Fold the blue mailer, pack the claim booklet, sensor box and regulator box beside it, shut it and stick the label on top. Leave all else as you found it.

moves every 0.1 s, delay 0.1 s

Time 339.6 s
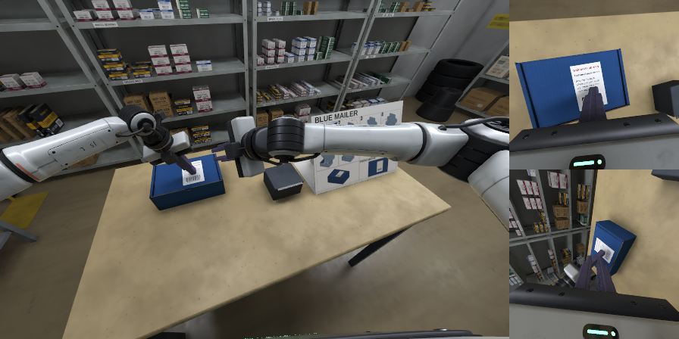C546 R471583342438558552522577440013e587543297 L443617354518594528593475526000e389551275

L500511499
L500507500
hold
hold
hold
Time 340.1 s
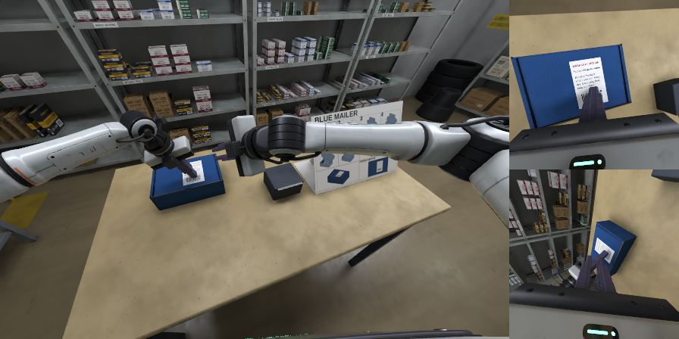C546 R471583342438558552522577440013e588543297 L443619354518594528593475526000e388551274

hold
R500501502
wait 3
R510491501500500500540 L493490496499500500540
R519482501500500500540 L484474492499500500540
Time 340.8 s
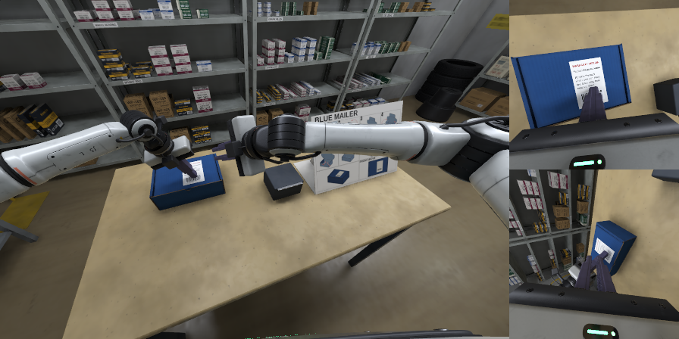C546 R471583343438558552522577440013e588543297 L443619354518594528593475526000e388551274

R519481500500500500540 L472469489501500500540
R513486499500500500540 L463477483500500500540
R507493500500500500540 L458483481500500500540
R502498501500500500533 L457484482500500500540
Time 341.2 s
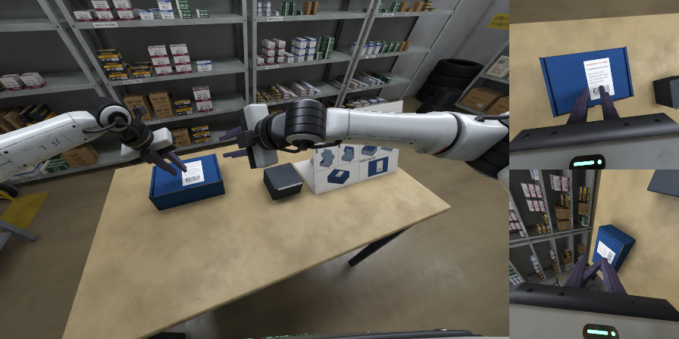C546 R478577343438558553522577440036e594539294 L434609349517594528593475526025e380546266

L458484482499500500525
L458484481
L459484481
L460484482
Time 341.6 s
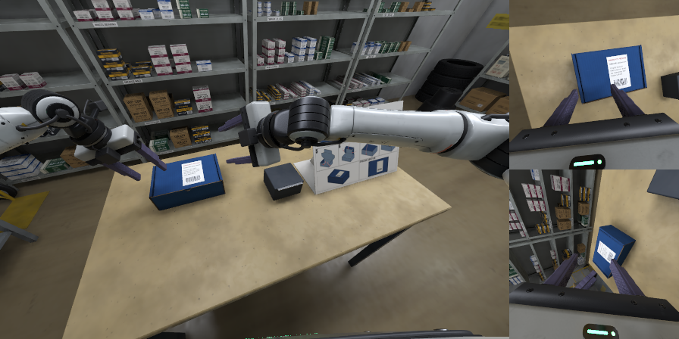C546 R479576343438558552522577440080e595538293 L414601340518595527593475526079e371543253

L467487486500500500500
L476491489
L488496494
hold
